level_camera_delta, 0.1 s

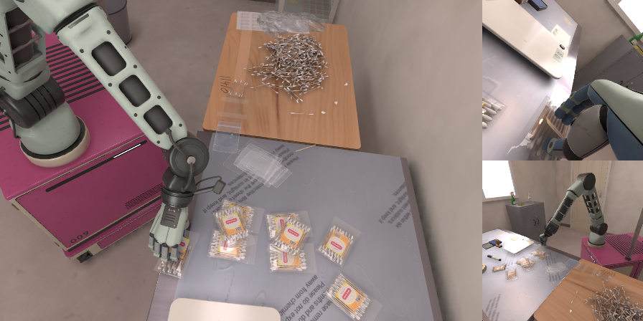R -101 679 252, -2 100 -9, -25 -9 -96, 27, tips 13 19 104, 18 60 105, 4 59 105, -10 60 102, -24 62 92. Camera 703, 4 81 58, 100 -5 0

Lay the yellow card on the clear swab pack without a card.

R501500502503500500507t500495500i500505500m500505500r500505500l501505500
